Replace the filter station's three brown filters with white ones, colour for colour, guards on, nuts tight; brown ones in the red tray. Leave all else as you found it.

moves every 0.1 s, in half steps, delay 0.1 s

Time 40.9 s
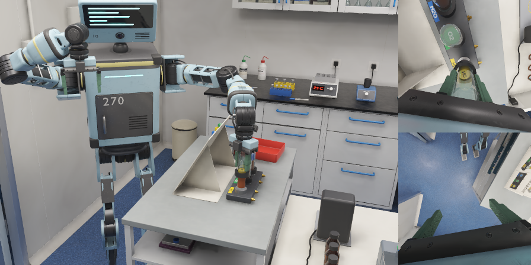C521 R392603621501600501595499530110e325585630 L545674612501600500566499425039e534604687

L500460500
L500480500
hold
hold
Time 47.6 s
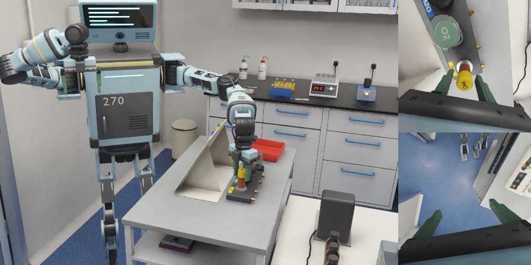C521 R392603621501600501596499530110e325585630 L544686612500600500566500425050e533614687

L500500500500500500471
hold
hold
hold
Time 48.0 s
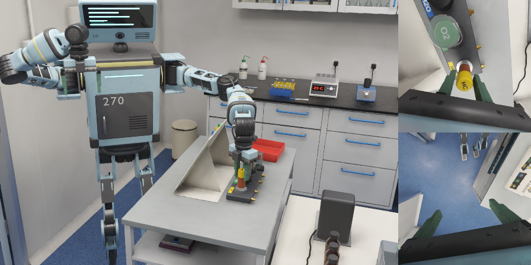C521 R392604621501600501596499530110e325585630 L544686612500600500566500425033e533614687

hold
hold
L500476500
L500450500e505468504
L500428500
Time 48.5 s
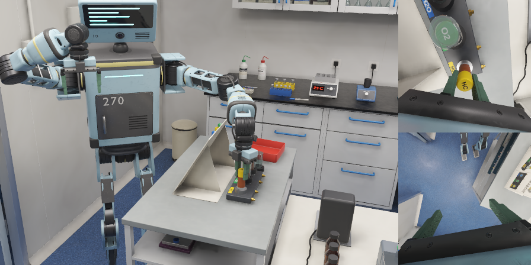C521 R392604621501600501596499530110e325585630 L544684612500600500566500425030e534614687

L498420504
L496408505
L495402507
L495404507
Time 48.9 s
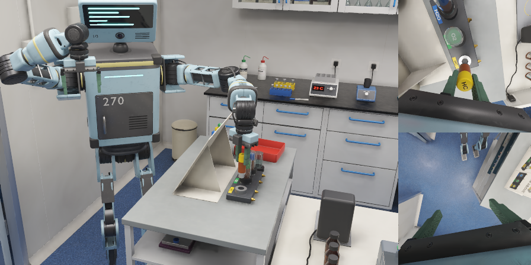C521 R392604621501600501596499530110e325585630 L544664613500600499566499425030e536602690

L495414507
L498438506
L498466504
L500486500
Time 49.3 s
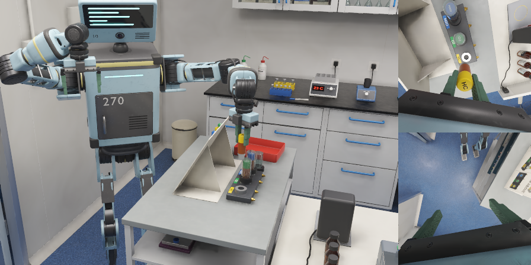C521 R392603621501600501596499530110e325585630 L543649614500600499566500425030e535596691

hold
hold
hold
B499501501
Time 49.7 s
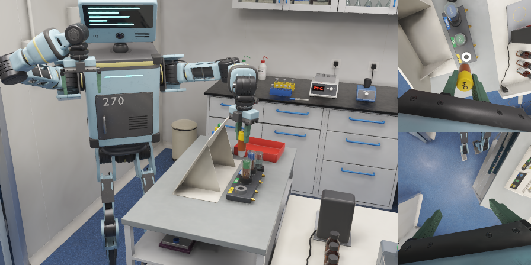C521 R392604621501600501596499530110e325585630 L543647614500600500566500425030e535596691

B492504507
B480509517
B466515529
B455519538
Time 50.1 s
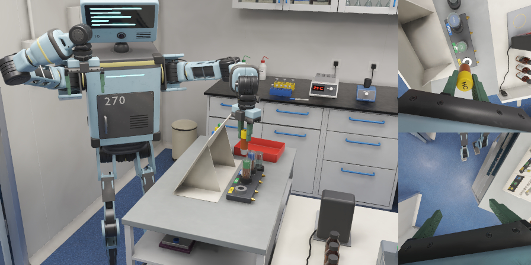C521 R396604625501600501594499533110e328585632 L548648624500600501568500427030e536596698

B450521543
L498498504 B449521543
B455519538
B465515531
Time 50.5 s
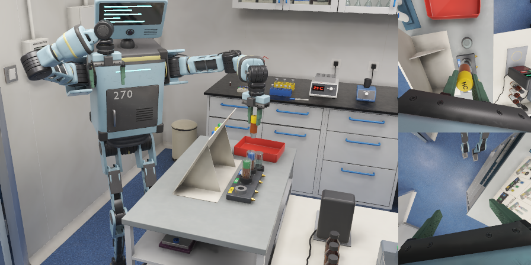C521 R412603650501600501589499545110e342585646 L562647668500600499577500436030e541596737

B478510520
hold
hold
hold
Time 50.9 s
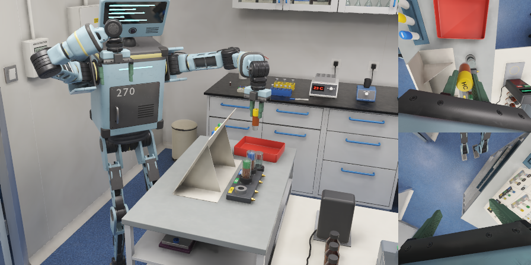C521 R416603659501600500587499549110e348585653 L565647684500600499580500440030e541596757

hold
L500496506500500500500
L501496507
hold
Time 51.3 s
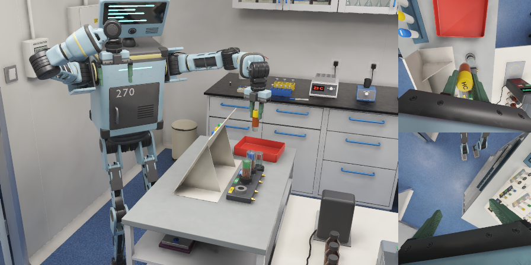C521 R416603658501600501587499549110e348585653 L565647683500600500580500440030e541596756

hold
hold
hold
L511510515503536497500
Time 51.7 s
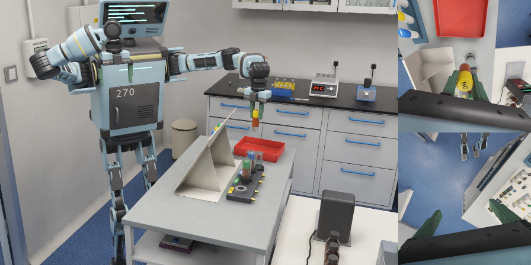C521 R416604658501600501587499549110e348585653 L565647683500600500580500440030e541596756

L522522529508572492500
L530530537507588490500
L533530536505592489500
L531528535504594486500
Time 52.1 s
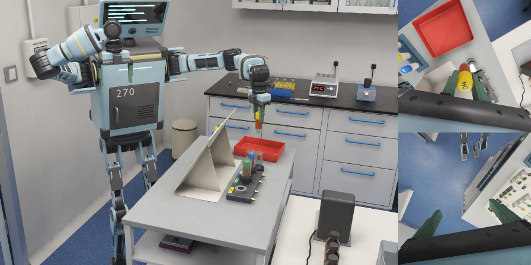C521 R416604658501600501587499549110e348585653 L570652689507600502539499408030e543597761

L529528534502594486500
L530528532499594487500
L531530530497596488500e517512568
L529528530494596489500
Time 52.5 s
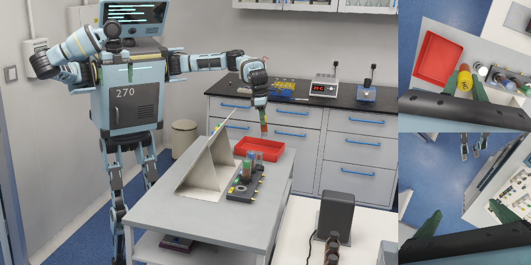C521 R416604658501600501587499549110e348585653 L577659696518598494468500405030e548601773

L526528531491594490500
L522528529489592491500
L521526526488588493500
R500500500 L519522523489580495500
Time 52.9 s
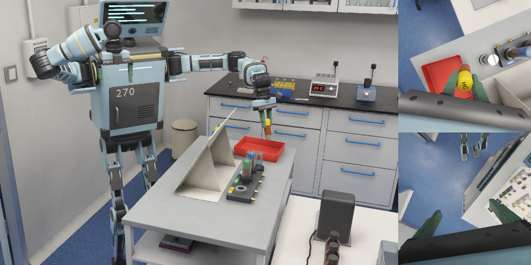C521 R416604658501600501587499549110e348585653 L583665703515596475414500448030e551605788

L518522525490576498500
L516520524489574500500
L513524525487574499500
L513526525489572500500
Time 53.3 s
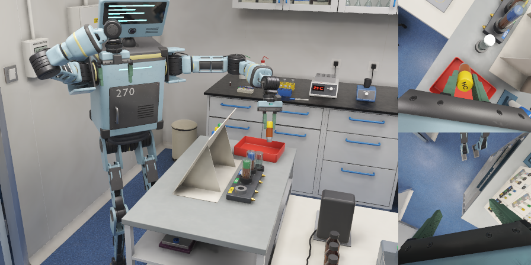C521 R416604658501600501587499549110e348585653 L587671709496593462401499510030e551611796

L510528522491560501500e501530487
L506526511493540501500e499528487
L503520508497520501500e499516491
L501508503
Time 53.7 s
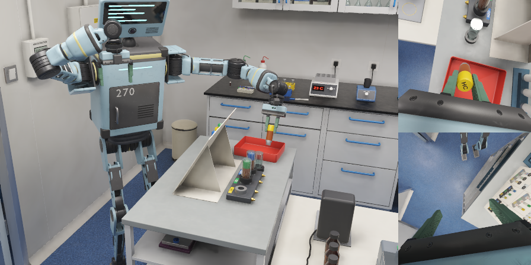C521 R416604658501600501587499549110e348585653 L588676712483591461408500540030e551616794

hold
hold
hold
hold
L503518497500502500505
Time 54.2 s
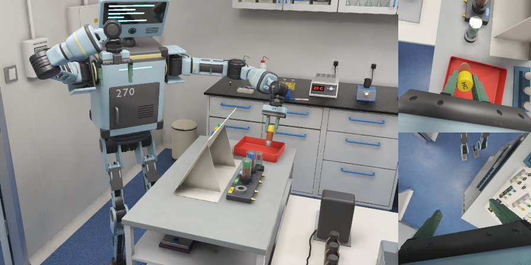C521 R416604658501600501587499549110e348585653 L589677712483591462409500541030e551617793

L507540494
L504558495
L503560499
L501548503
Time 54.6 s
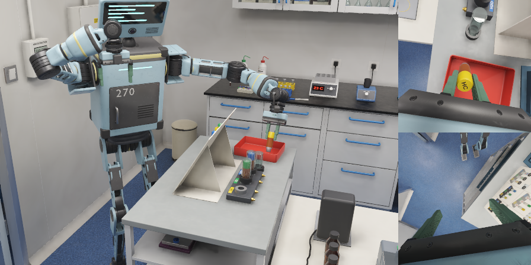C521 R416604658501600501587499549110e348585653 L589686711482591462409500542031e551620790

L502532505
L507522514
L513520527
L517528537
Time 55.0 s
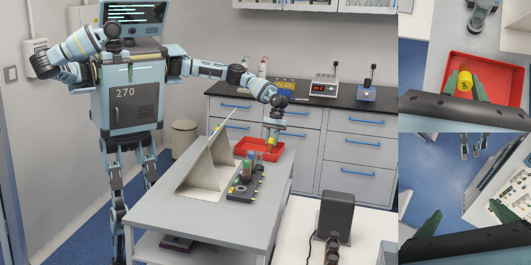C521 R416604658501600501587499549110e348585653 L590693713482590461409500542031e550623789

L518538540
L519546538
L514546530
L509540519503500499507
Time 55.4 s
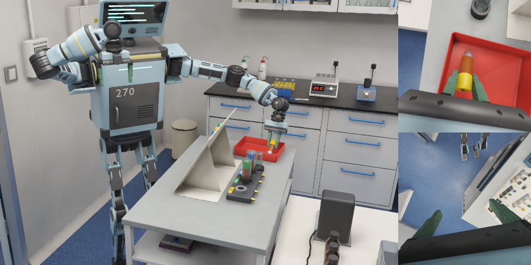C521 R416604658501600501587499549110e348585653 L594700721482590461409500542030e550626792

L505534513503500499512
L503520508
hold
hold
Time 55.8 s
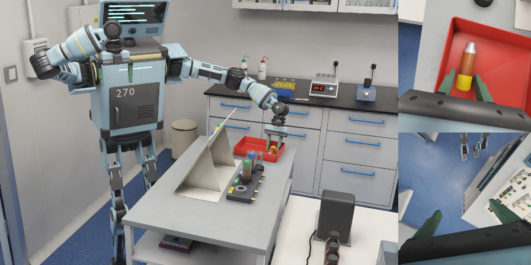C521 R416604658501600501587499549110e348585653 L595706723482591462409500542043e549629791

hold
hold
L500478500
L500454500
L498434499
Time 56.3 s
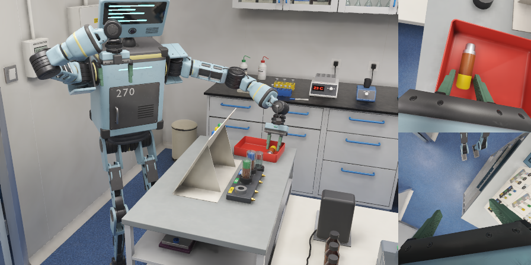C521 R416604658501600501587499549110e348585653 L595702723482591462409500542043e549628791

L493430501
L475440507503500499500
L453456513508500497500
L431470519513500495500
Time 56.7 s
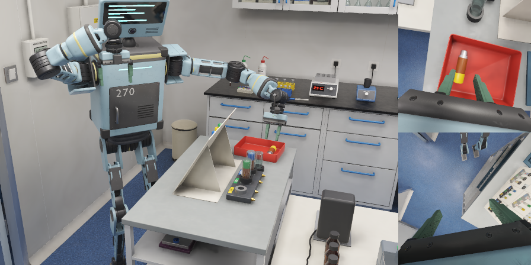C521 R416604658501600501587499549110e348585653 L591689724483592463409500542043e550621799

L416476523516500494503
L409480527516500494500
L407480526516500494500
L404478527516500494500
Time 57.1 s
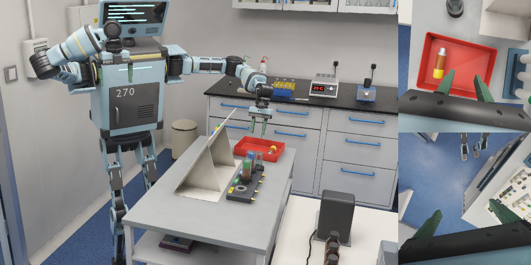C521 R416604658501600501587499549110e348585653 L573684730489596474409501542046e549616812

L405478525516500494500
L404478527518500494500
L405478525518500494500
L405478525516500494503
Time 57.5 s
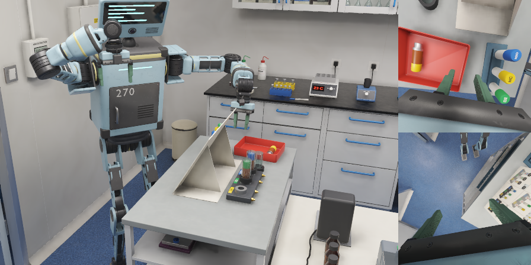C521 R416604658501600501587499549110e348585653 L552679735494599486409501541046e547614819

L407480526516500494500
L416484525515500495500
L429490520514500497500
L453504513510500498500
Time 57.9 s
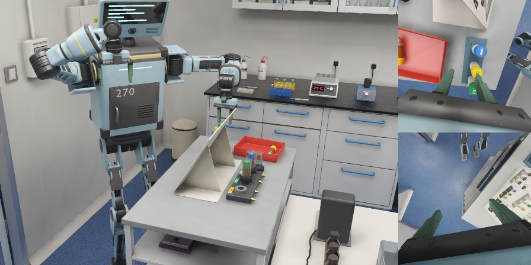C521 R416604658501600501587499549110e348585653 L533675741500600497409501541049e547614819

L476514505504500500500
L490512502
L497504501
hold
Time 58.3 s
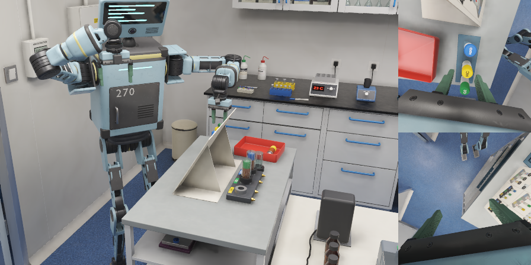C521 R416604658501600501587499549110e348585653 L528676742500600500409500541049e547615817

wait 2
L494508508
L491518516
L493540512
L498558506e501504492
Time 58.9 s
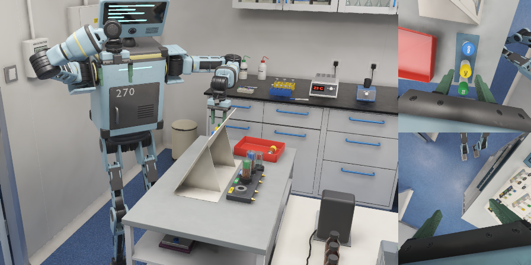C521 R416604658501600501587499549110e348585653 L527678744500600500409500541049e547615818

L500564500
L501556498
L499544502
L499526502
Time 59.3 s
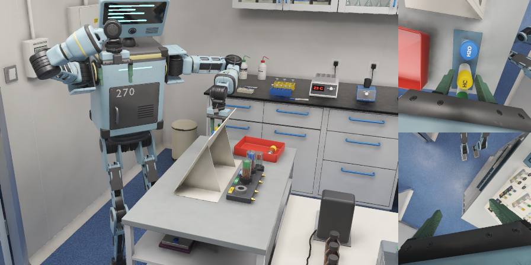C521 R416604658501600501587499549110e348585653 L526691744500600500409500541049e547617816

L500512500
L500504500
hold
L500500500500500500473
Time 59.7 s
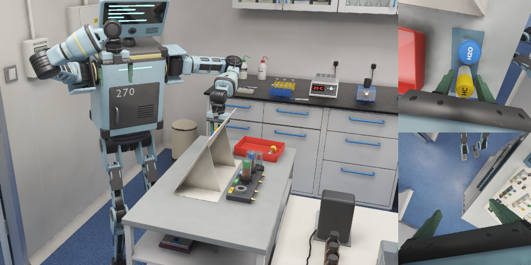C521 R416604658501600501587499549110e348585653 L527695744500600500409500541049e548617815

hold
hold
hold
hold
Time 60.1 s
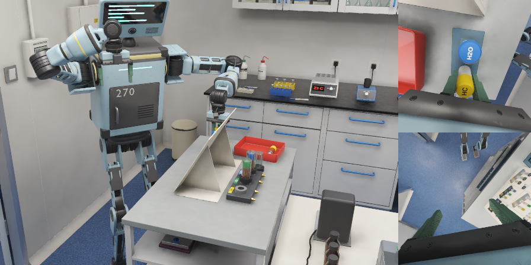C521 R416604658501600501587499549110e348585653 L527695744500600500409500541031e548617815

hold
L500476500
L500450500
L501432498
L501424498
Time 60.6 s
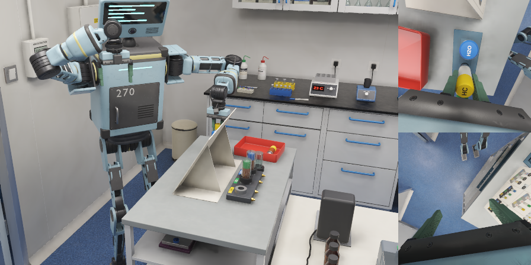C521 R416604658501600501587499549110e348585653 L527688744500600500409500541030e547616817

L506422496
L510424491
L514418487
L520410484
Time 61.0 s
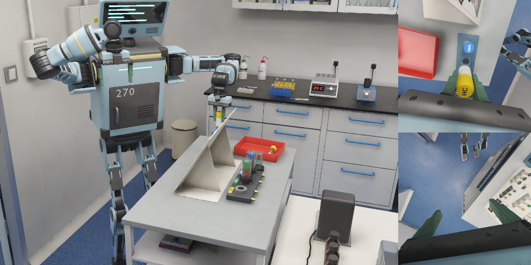C521 R416604658501600501587499549110e348585653 L528671743500600500409500541030e547613818

L523402481
L523400481
L521400481e507474468
L521400481e507470468
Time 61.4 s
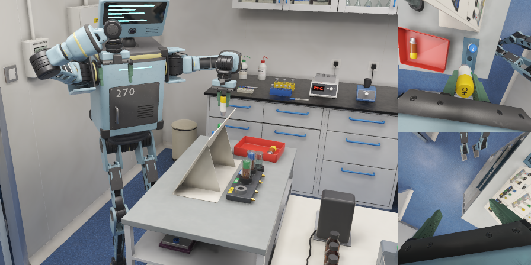C521 R416604658501600501587499549110e348585653 L533649739500600500409500541030e548610815

L521398481
L521402481
L521406481
L520420484e501466468
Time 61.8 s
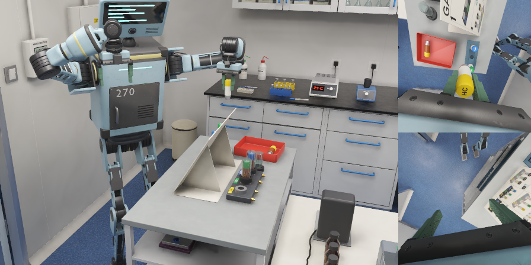C521 R416604658501600501587499549110e348585653 L537627735500600500409500541030e549603807

L514450488e498468480
L509482493
L505498498
hold
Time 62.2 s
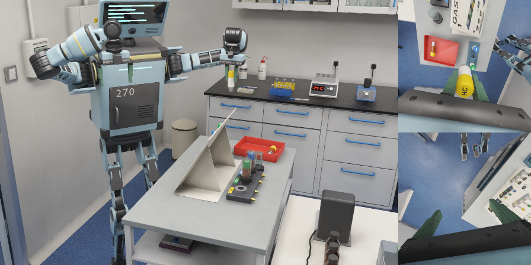C521 R416604658501600501587499549110e348585653 L540618733500600500409500541030e549598802

hold
hold
B502499496
B509497484
B518494467
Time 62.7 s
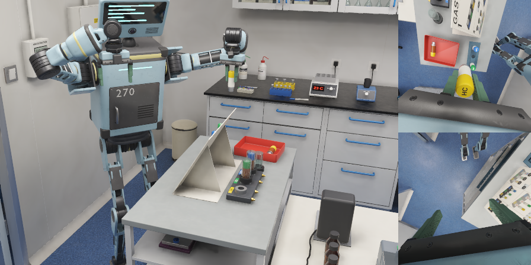C521 R415603658501600501588499548110e346585652 L540618732500600500409500542030e550598798

B527490452
B533488441
B536486436
B536486435
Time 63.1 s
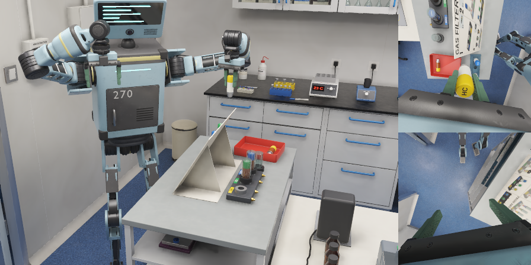C521 R401604644501600501594499534110e330585651 L535618699500600500417500555030e555598759

B534487439
B528489448
B521492460
B512496477
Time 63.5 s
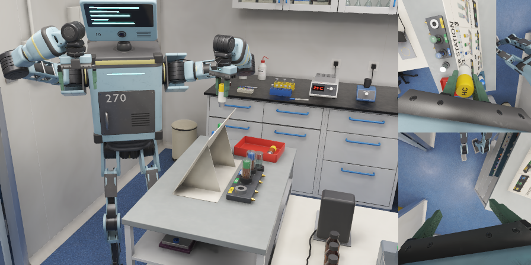C521 R383604634501600501598499519110e317585651 L524618666500600500427500568030e555598728

hold
hold
hold
hold
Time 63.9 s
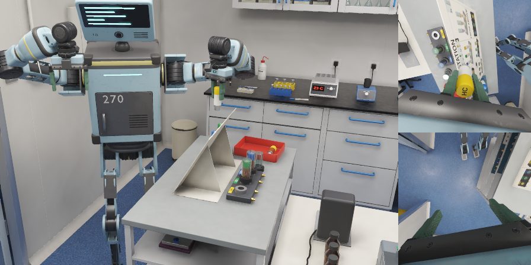C521 R378603633501600500599499515110e313585652 L521618659500600500429500571030e554598720

hold
hold
hold
hold
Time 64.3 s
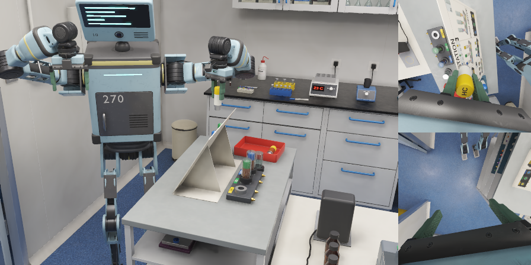C521 R378604632501600501599499515110e313585652 L521618658500600500429500571030e554598719

L516500487500466500500
L532500470500430500500
L542502463501414498500
L542502461501406498500
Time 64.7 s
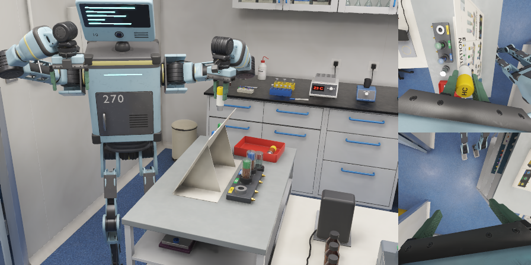C521 R378604633501600500599499515110e313585652 L524618656499600500413500550030e554598718

L542508461498402499500
L539516458499402497500e494492484
L535534454501402498500
L528550449499402497500
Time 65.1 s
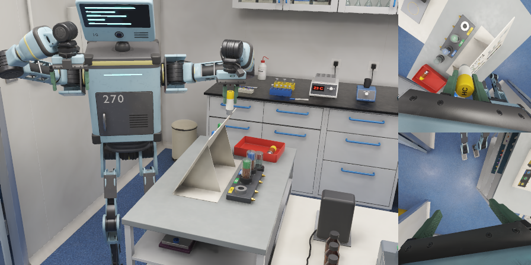C521 R378604633501600500599499515110e313585652 L534620647500600500402500480030e552597715

L521570446499404497500
L516580446498406499500
L514584445498408499500
L514584445498408499500
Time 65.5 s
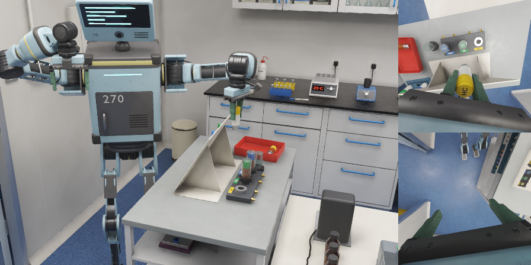C521 R378604632501600500599499515110e313585652 L539634635500600500441500419030e551600709

L512586446500408500500e484518461
L512586446501408498500e479518457
L512586446499410497500e478524454
L513584449498414499500e476528455
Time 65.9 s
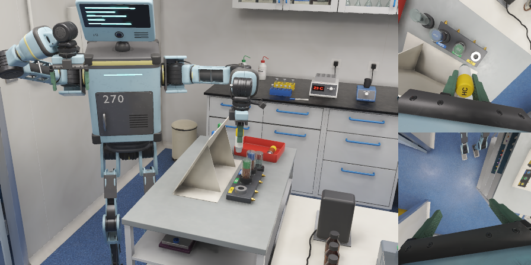C521 R378604632501600500599499515110e313585652 L542653623500600501508501400030e547605700

L512576457498426499500
L508562464498442499500
L502550479500464500500
L499532491498484499500
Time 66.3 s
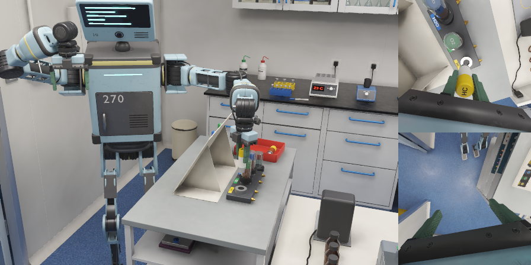C521 R378604632501600500599499515110e313585652 L545670614500600500560500420030e542611691

L499514497
L500504500500500500500
L500500500
hold
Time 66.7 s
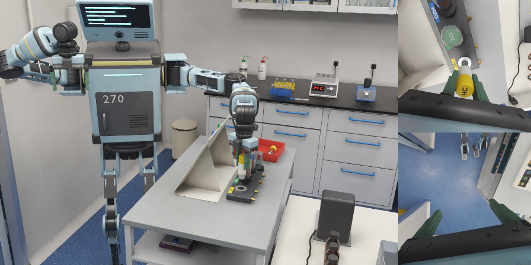C521 R378604633501600500599499515110e313585652 L545674612500600500565500424030e541613689

hold
hold
L500518500
L500538500
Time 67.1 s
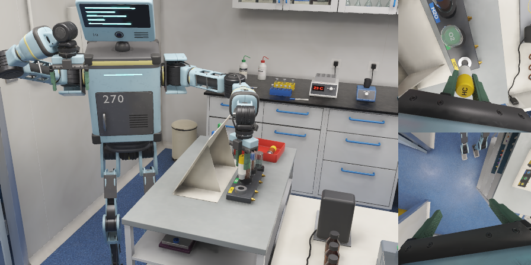C521 R378604632501600500599499515110e313585652 L545675612500600500565500424030e540614689

L500548500
L501542498
L498532499
L497522501
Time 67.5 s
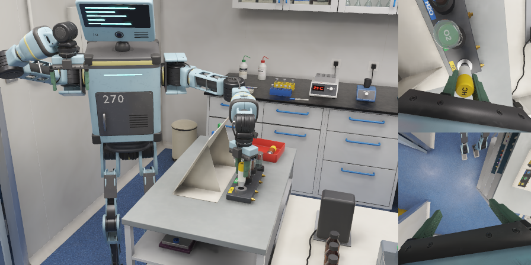C521 R378604632501600501599499515110e313585652 L545684612500600500565500424030e540617688

L500518500
L500516500
L500512500
L500508500
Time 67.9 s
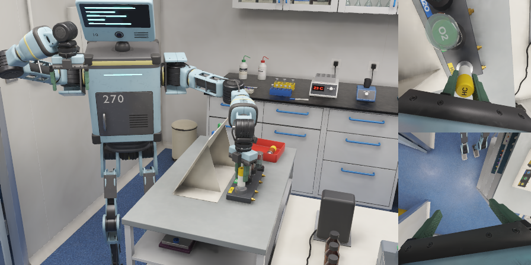C521 R378604632501600500599499515110e313585652 L544688612500600500565500424030e539619688

hold
hold
L500500500
hold
L500500500500500500518
